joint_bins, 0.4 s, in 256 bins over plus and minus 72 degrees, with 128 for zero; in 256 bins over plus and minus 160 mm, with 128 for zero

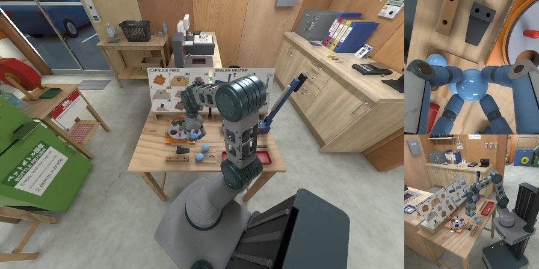R joints 106 -89 10 115 0 55 58, 333 -259 139, -1 0 -100, 25 -97 0, 41, tips 0 -30 157, 30 0 158, 0 30 157, -30 0 158. Torso joints 574. Base. Head -52 50. Camera -13 103 742, 40 -50 -77, -78 -62 0

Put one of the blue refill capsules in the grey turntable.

106 144 143 103 127 138 127 42 128 128 128 128 128 128 128 128 128 128 128 128 128 128 128 128 128 128
